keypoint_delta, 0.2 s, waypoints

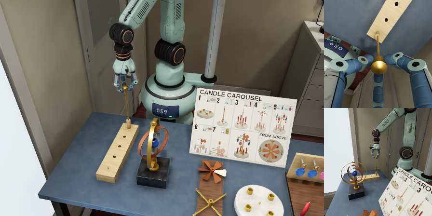R -156 670 1033, 0 100 0, -98 0 18, 21, tips 0 -17 145, 17 10 145, -16 10 146. Base. Camera 1769, 1 60 80, 100 -1 0

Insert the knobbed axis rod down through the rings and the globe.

R501465501504500499495500500t500530480i463478468m538477467 B500500500
